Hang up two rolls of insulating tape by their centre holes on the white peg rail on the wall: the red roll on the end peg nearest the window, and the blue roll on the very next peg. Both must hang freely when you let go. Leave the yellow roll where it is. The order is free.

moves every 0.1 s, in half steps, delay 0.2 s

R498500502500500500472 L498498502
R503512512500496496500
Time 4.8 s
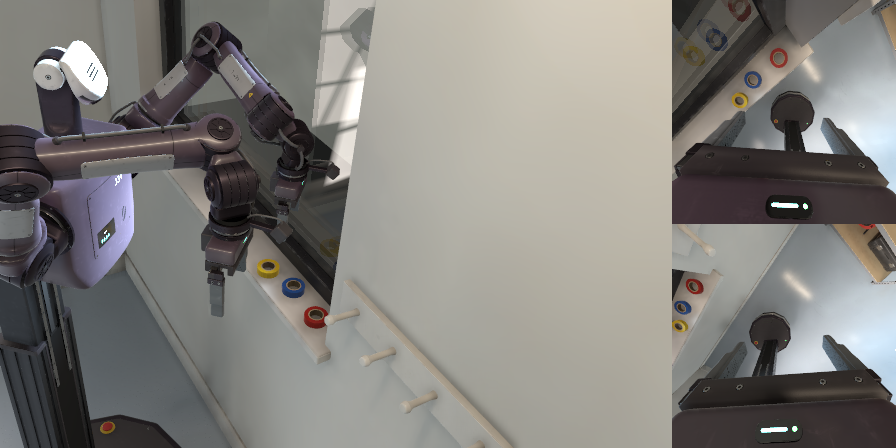C535 R474683456500600500480500402110e398620444 L497707542500600500481500402110e446630600

R511532531503490490500
R519554550505484486500 L496500500
R528566563506478481500
R531572570508476479500
R529574573508478477500e541550456
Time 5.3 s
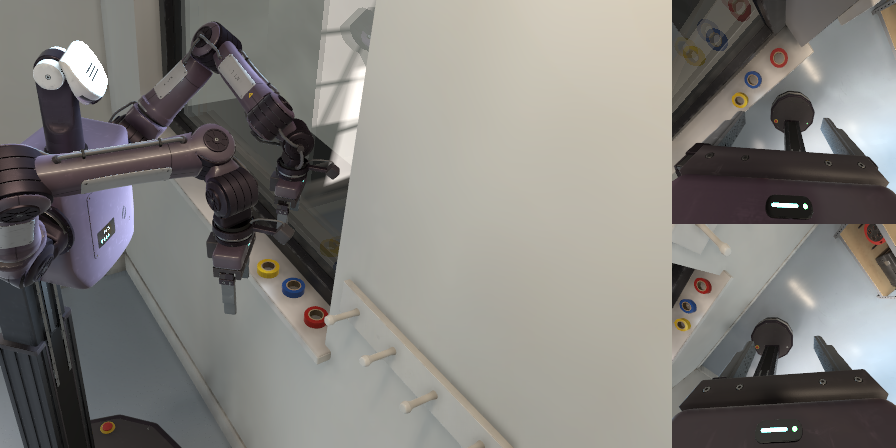C535 R478692464507600502490503401082e400623437 L496707542500600500481500402110e446630600

R528574575508478477500e550558461
R529572573508476479500e551552477
R529574571508476479500e547540493
R529574573506476477500
R529574573506476477500
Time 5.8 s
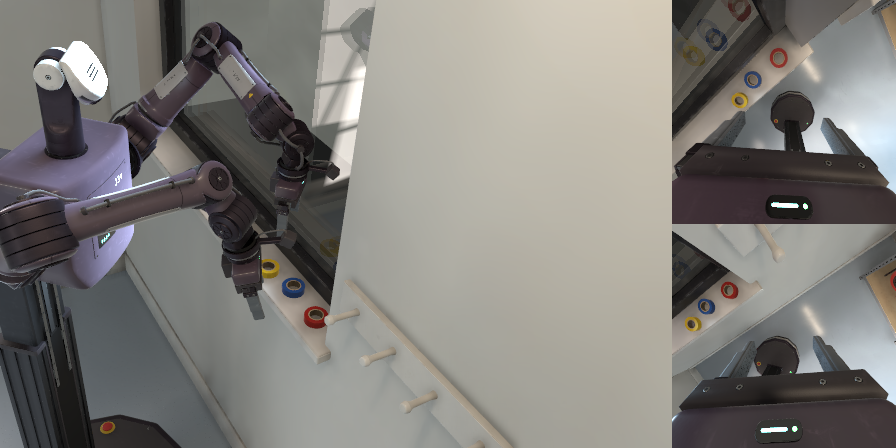C535 R487713483525596512513509401082e410636427 L497707542500600500481500402110e446630600

R529574573508476479500
R531576572508476479500e552538519
R529576571506476479500e554538526
R529574569506476477500e556544526
R531574570506476477500e555552528
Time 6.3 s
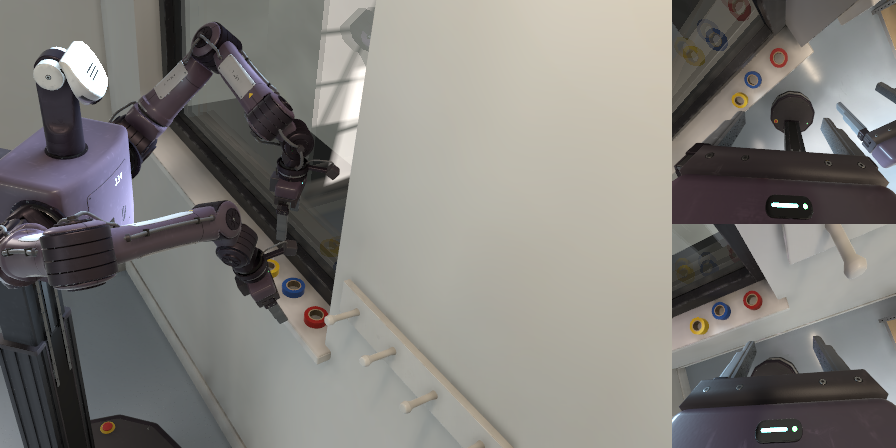C535 R496734503539588526537511408082e423645429 L497707542500600500481500402110e446630600

R531576568506476479500e555558532
R531576568506476479500e553564534
R533574568506476477500
R533576566506476477500e544590527
R530568559506478481500e535584528
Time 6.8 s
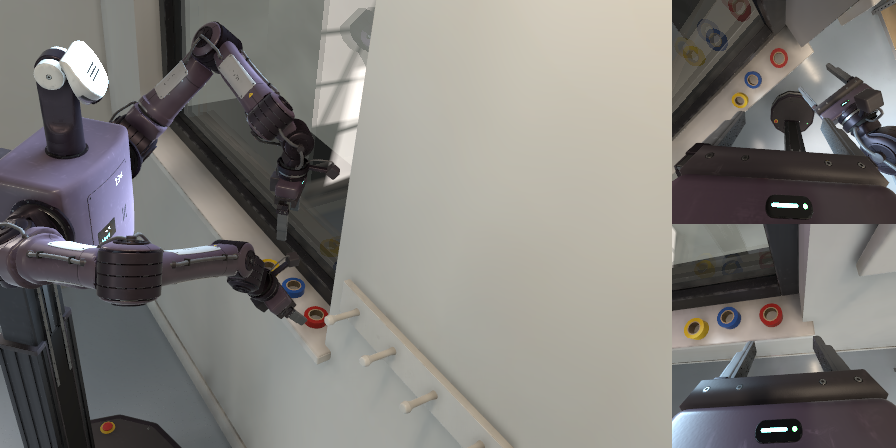C535 R505754523549577541558507419082e437659437 L497707542500600500481500402110e446630600

R525558549504482482500
R519540534503488486500
R508522519503492492500e509538511
R501508506e504526502
hold
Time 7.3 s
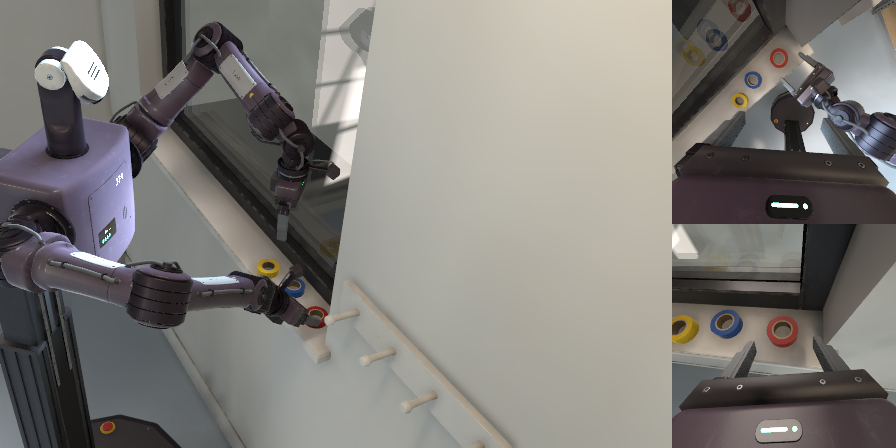C535 R512769536552567552571501429082e446677444 L497707542500600500481500402110e446630600

R500498498
hold
hold
hold
R496498500
R494498499
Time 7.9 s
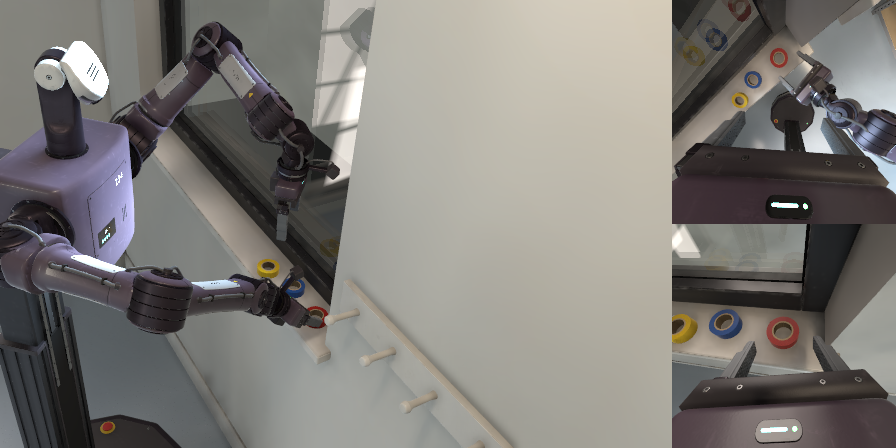C535 R513770537552567553571500430082e446680444 L497707542500600500481500402110e446630600

hold
hold
R500500500
R507510511
R514524522
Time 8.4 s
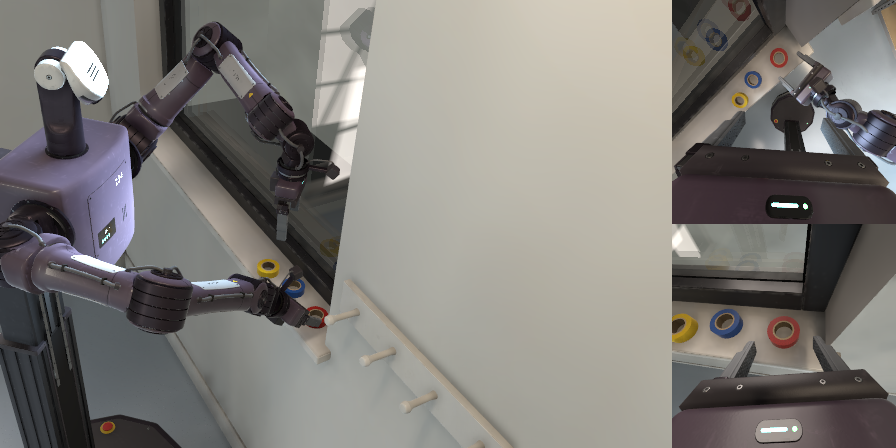C535 R512770537552567553571500430082e446680444 L497707542500600500481500402110e446630600

R521534530
R525536531498500498500
R521530526
R514522520500500500469e508524535
R507512511e506514525
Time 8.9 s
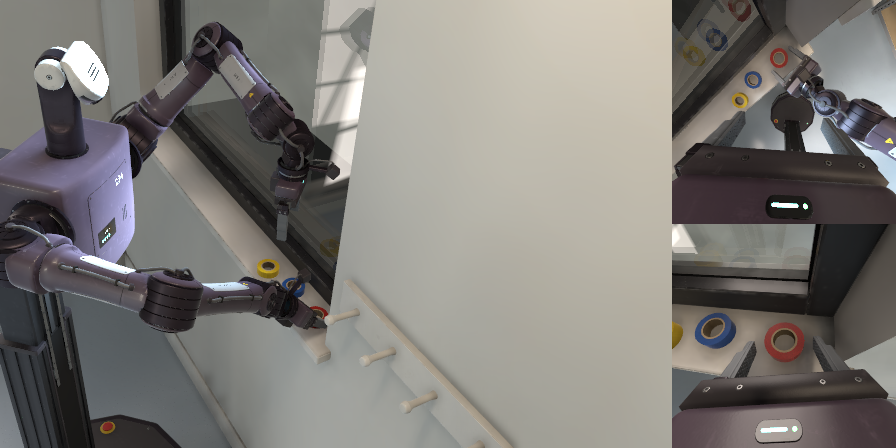C535 R518778543552567553572499430082e449687452 L497707542500600500481500402110e446630600

R502504502
hold
hold
hold
hold
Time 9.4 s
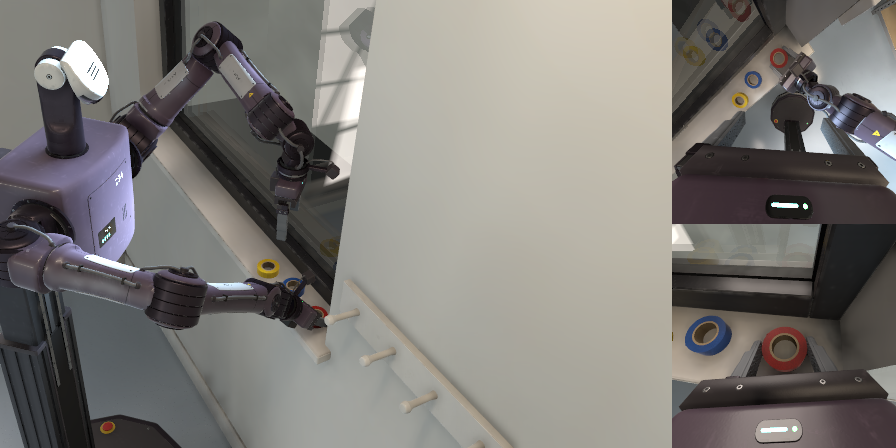C535 R520780546552567553572500430060e450690456 L497707542500600500481500402110e446630600

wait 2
R496470498502500496500
R494440495507502493500
R491422489515506487500e490472459
R486420480522508482500e483480446
R481424472524508478500e478490439
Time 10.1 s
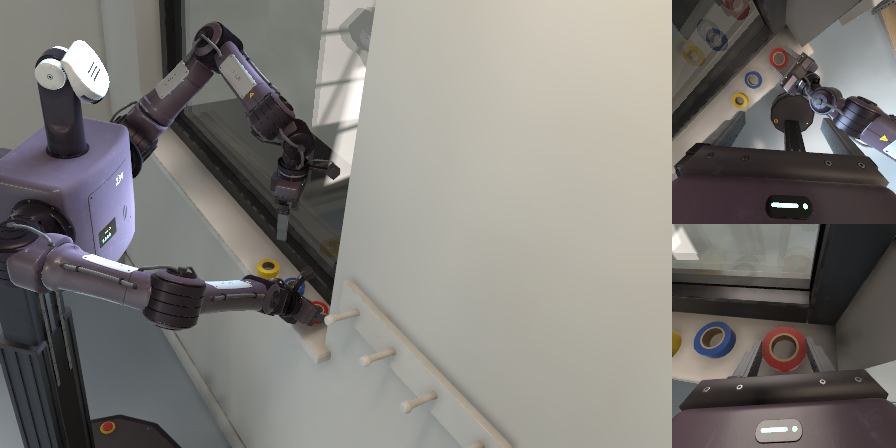C535 R520774545554564554571499430060e449687453 L497707543500600500481500402110e446630600

R477432466527510477500e474502437
R476440457527510477500e469520434
R473448449527510477500e461540430
R472452443529510477500e451552429
R472460437529510477500e450560439
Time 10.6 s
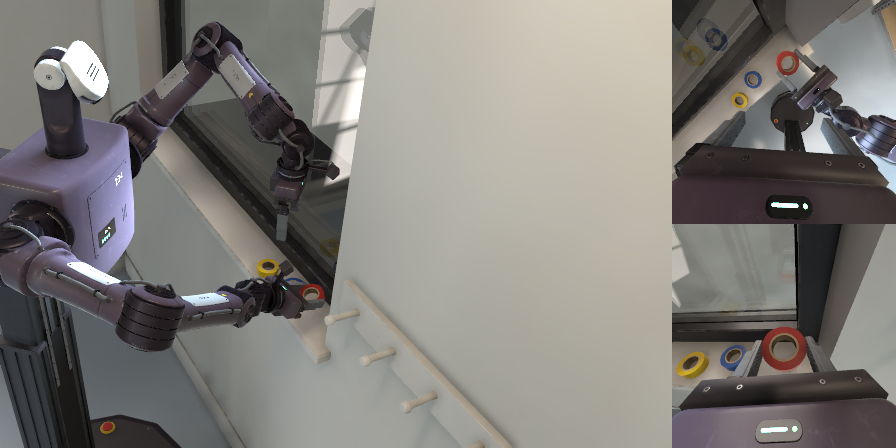C535 R515755538569540560565503424060e442685436 L497707542500600500481500402110e446630600

R473464433527510475500e451552449
R473468431527510475500e448558456
R477470431527510477500e447560464
R479474430527510477500e454548473
R481474428527510475500e465540484
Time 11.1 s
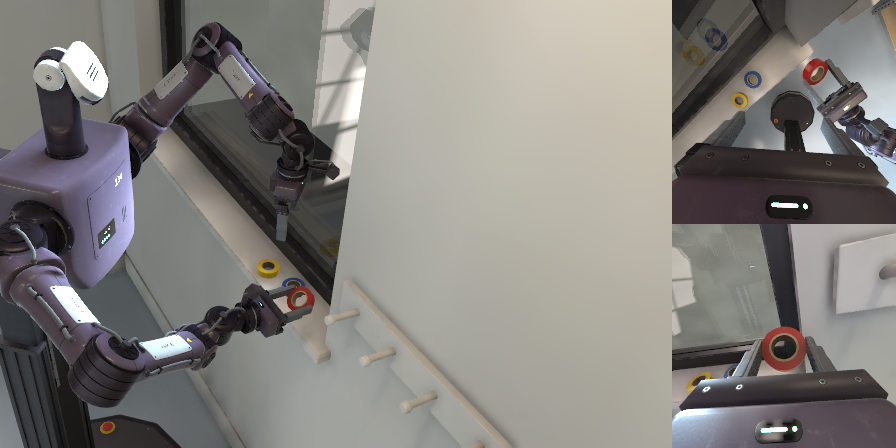C535 R508744520580508559559509420060e428699419 L496707542500600500481500402110e446630600

R483474426527510475500e471536491
R487474428527510477500e476534496
R493472429527510477500
R499468432527510477500e478542504
R503464434527510477500e473550507
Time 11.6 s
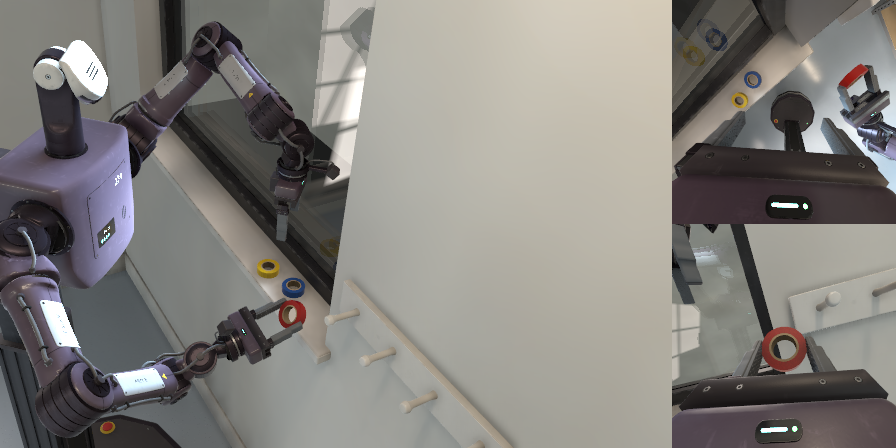C535 R504736500584475549554518418060e417709414 L497707542500600500481500402110e446630600

R510462439527510477500e476554514
R518462444527510477500e486552521
R523464456522510480500e495548528
R523468470518508484500e499540528
R516476484513504489500e502528522
